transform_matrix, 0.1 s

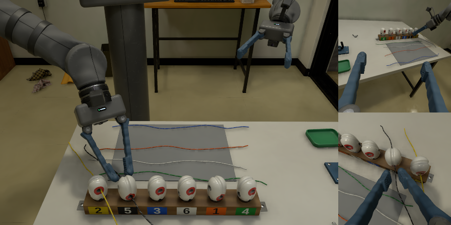R 680 -132 57, 62 14 -77, 23 -97 0, 16. L 444 334 161, 68 -68 -27, -71 -71 0, 124. Camera 1130 -154 520, -79 23 -57, 28 96 0
right matrix: 0.748 0.226 0.624 0.680 0.173 -0.974 0.145 -0.132 0.641 0.000 -0.768 0.057; gripper: 0.016
left matrix: 0.192 -0.706 0.681 0.444 -0.193 -0.708 -0.679 0.334 0.962 -0.001 -0.272 0.161; gripper: 0.124

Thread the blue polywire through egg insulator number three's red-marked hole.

right matrix: 0.733 0.277 0.621 0.656 0.209 -0.961 0.182 -0.116 0.647 -0.004 -0.763 0.079
left matrix: 0.191 -0.707 0.681 0.444 -0.194 -0.708 -0.679 0.334 0.962 -0.002 -0.272 0.161
